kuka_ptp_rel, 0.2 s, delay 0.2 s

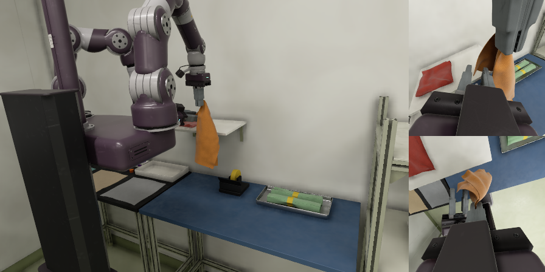R joints -13 7 30 92 2 46 19, 439 -96 1310, 6 4 -100, -12 -99 -5, 2. L joints -37 8 75 88 16 -67 -27, 472 -47 1244, 90 -36 -25, -43 -81 -40, 25. Torso joints 995. Base. Camera -502 -695 1480, 82 51 -27, 51 -86 -6

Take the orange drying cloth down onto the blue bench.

R: PTP_REL {A1 0.03, A2 0.07, A3 -0.01, A4 -0.07, A5 0.01, A6 0.02, A7 -0.04}
R: GRIP(0.0)
L: PTP_REL {A1 0.02, A2 0.05, A3 -0.02, A4 -0.06, A5 -0.02, A6 0.05, A7 -0.01}
